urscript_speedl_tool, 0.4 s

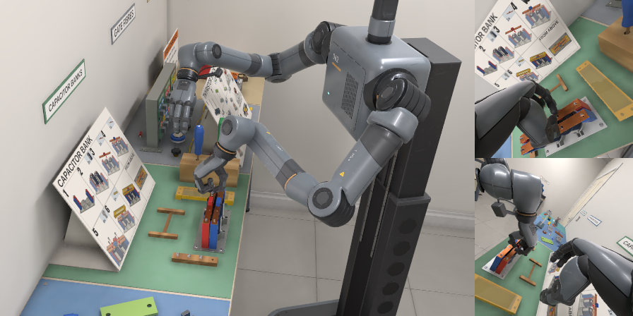R -108 812 1492, -4 98 -21, -18 -21 -96, 59, tips 17 9 124, 27 84 125, 6 84 125, -13 40 66. L -14 949 1344, 23 97 -11, 97 -23 1, 0, tips 17 -36 107, 24 -52 109, 6 -44 68, -13 -41 60. Base. Camera 1056, 3 52 85, 100 -6 0

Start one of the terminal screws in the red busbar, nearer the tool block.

speedl(in_tool([0.000, 0.000, 0.000, 0.00, 0.00, 0.00]), a=5) # right
rq_move(98) # right
set_thumb([0.000, 0.000, 0.000]) # right
set_index([0.000, 0.000, 0.000]) # right
set_middle([0.000, 0.000, 0.000]) # right
set_ring([0.000, 0.000, 0.000]) # right
speedl(in_tool([0.001, 0.002, 0.004, 0.00, 0.00, 0.00]), a=5) # left
rq_move(255) # left
set_thumb([0.000, 0.000, 0.000]) # left
set_index([0.000, 0.000, 0.000]) # left
set_middle([0.000, 0.000, 0.000]) # left
set_ring([0.000, 0.000, 0.000]) # left
set_base([0.000, 0.000, 0.000])
